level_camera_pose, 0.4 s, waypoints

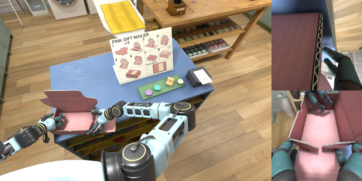R -231 799 316, -75 66 -6, -9 -1 100, 112, tips 18 -65 131, 19 88 117, -19 62 132, -19 -64 132. L -431 794 342, 11 69 72, -99 9 7, 10, tips 19 21 131, 19 -5 128, -19 -13 131, -19 28 134. Base. Camera 1627, 2 83 56, 100 -2 0
R442700329425566494491499600112t500500500i500500500m500500500r500500500 L392698335511569572401509507010t500500500i500500500m500500500r500500500 B500500500

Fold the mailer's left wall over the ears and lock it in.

R442700329426567493491500600112t500503501i500493504m500505498 L392698337511569572401509507018i500493504r500499500
